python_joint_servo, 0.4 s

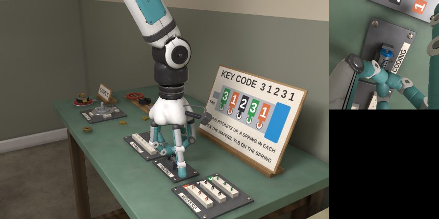R joints 11 59 91 -1 30 -147, 612 -107 42, 0 -1 -100, -74 68 -1, 0, tips 0 -5 132, 98 -32 141, 5 5 134, -6 4 133, -89 -29 145. Torso joints 807. Base. Camera 173 -657 426, 57 74 -36, 80 -61 0
arm.servo_j([0.188, 1.024, 1.586, -0.021, 0.529, -2.569])
arm.gripper.move(0.000)
arm.move_thumb(0.000, -0.005, 0.132)
arm.move_index(0.098, -0.032, 0.141)
arm.move_middle(0.005, 0.005, 0.134)
arm.move_ring(-0.006, 0.004, 0.133)
arm.move_little(-0.089, -0.029, 0.145)
torso.move(0.807)
base.move(0.000, 0.000, 0.000)

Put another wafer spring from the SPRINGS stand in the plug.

arm.servo_j([0.193, 1.029, 1.582, 0.001, 0.533, -2.619])
arm.gripper.move(0.008)
arm.move_thumb(0.000, 0.012, 0.115)
arm.move_index(0.100, -0.032, 0.141)
arm.move_middle(-0.008, -0.010, 0.117)
arm.move_ring(0.007, -0.010, 0.117)
